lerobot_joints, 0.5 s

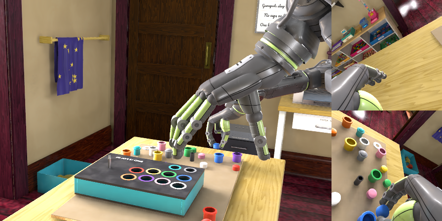R joints 81 99 -92 126 49 -66 74, 368 -474 68, 0 1 -100, 80 -60 0, 17, tips 15 30 124, 24 63 126, 6 62 126, -10 40 64, -21 39 57. L joints 101 66 -64 121 82 -97 53, 422 266 293, 0 0 -100, -100 0 0, 96, tips 15 12 123, 21 -106 124, 4 -106 125, -13 -107 122, -28 -104 102. Torso joints 372. Base. Camera 469 773 461, 6 -97 -23, -100 -8 5
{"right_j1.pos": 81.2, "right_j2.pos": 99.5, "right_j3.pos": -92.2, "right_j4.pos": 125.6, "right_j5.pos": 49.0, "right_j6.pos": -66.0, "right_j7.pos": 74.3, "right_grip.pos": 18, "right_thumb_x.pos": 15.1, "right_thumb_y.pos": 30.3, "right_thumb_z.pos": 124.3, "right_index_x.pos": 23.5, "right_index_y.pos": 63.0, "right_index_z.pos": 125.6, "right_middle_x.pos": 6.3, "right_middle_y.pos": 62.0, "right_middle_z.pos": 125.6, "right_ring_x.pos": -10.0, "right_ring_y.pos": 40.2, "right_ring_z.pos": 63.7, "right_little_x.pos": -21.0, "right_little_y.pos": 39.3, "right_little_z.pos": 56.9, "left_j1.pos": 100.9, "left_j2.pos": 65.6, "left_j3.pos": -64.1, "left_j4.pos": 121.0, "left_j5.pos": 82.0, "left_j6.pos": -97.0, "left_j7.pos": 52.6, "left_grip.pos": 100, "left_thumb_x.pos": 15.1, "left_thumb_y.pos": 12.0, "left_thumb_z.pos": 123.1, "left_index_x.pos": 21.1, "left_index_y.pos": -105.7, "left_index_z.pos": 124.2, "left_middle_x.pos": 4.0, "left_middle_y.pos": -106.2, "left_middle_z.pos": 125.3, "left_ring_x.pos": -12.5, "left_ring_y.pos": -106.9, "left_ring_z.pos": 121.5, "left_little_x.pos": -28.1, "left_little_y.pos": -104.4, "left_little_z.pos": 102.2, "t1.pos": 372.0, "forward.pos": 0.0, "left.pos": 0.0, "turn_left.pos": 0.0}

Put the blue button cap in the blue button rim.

{"right_j1.pos": 80.2, "right_j2.pos": 99.0, "right_j3.pos": -92.5, "right_j4.pos": 128.6, "right_j5.pos": 47.7, "right_j6.pos": -66.9, "right_j7.pos": 76.5, "right_grip.pos": 2, "right_thumb_x.pos": 16.1, "right_thumb_y.pos": 39.8, "right_thumb_z.pos": 121.8, "right_index_x.pos": 22.8, "right_index_y.pos": 58.5, "right_index_z.pos": 123.8, "right_middle_x.pos": 6.3, "right_middle_y.pos": 56.4, "right_middle_z.pos": 123.5, "right_ring_x.pos": -9.9, "right_ring_y.pos": 40.1, "right_ring_z.pos": 58.9, "right_little_x.pos": -20.8, "right_little_y.pos": 39.4, "right_little_z.pos": 53.7, "left_j1.pos": 100.9, "left_j2.pos": 65.6, "left_j3.pos": -64.1, "left_j4.pos": 121.0, "left_j5.pos": 82.0, "left_j6.pos": -97.0, "left_j7.pos": 52.6, "left_grip.pos": 100, "left_thumb_x.pos": 15.1, "left_thumb_y.pos": 12.0, "left_thumb_z.pos": 123.1, "left_index_x.pos": 21.1, "left_index_y.pos": -105.7, "left_index_z.pos": 124.2, "left_middle_x.pos": 4.0, "left_middle_y.pos": -106.2, "left_middle_z.pos": 125.3, "left_ring_x.pos": -12.5, "left_ring_y.pos": -106.9, "left_ring_z.pos": 121.5, "left_little_x.pos": -28.1, "left_little_y.pos": -104.4, "left_little_z.pos": 102.2, "t1.pos": 372.0, "forward.pos": 0.0, "left.pos": 0.1, "turn_left.pos": 0.0}
